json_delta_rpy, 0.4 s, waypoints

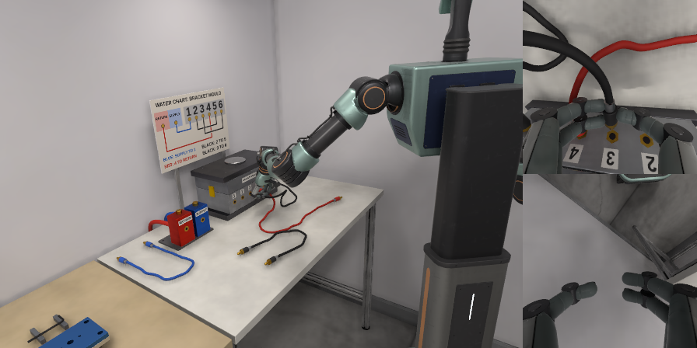R 385 -257 143, 37 -3 -93, 1 100 -3, 30, tips 0 -24 129, 12 23 130, -12 23 131. L 495 563 63, 32 18 -93, -70 71 -11, 12, tips 0 16 129, 12 -13 130, -12 -13 131. Base. Camera -954 599 689, 94 -3 -34, -5 -100 -6

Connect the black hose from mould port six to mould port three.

{"right": {"position": {"x": -0.8, "y": -0.9, "z": 0.1}, "rotation": {"roll": 0.2, "pitch": 0.1, "yaw": -0.3}, "thumb": {"thumb_x": 0.0, "thumb_y": 0.1, "thumb_z": 0.0}, "index": {"index_x": 0.0, "index_y": 0.1, "index_z": -0.3}, "middle": {"middle_x": 0.0, "middle_y": 0.4, "middle_z": 0.4}}, "left": {"position": {"x": 1.0, "y": 2.1, "z": 0.2}, "rotation": {"roll": 0.3, "pitch": -0.1, "yaw": 0.0}, "grip": 0.00, "thumb": {"thumb_x": 0.0, "thumb_y": -13.5, "thumb_z": -8.5}, "index": {"index_x": 0.0, "index_y": 11.0, "index_z": -6.1}, "middle": {"middle_x": 0.0, "middle_y": 12.5, "middle_z": -7.1}}}
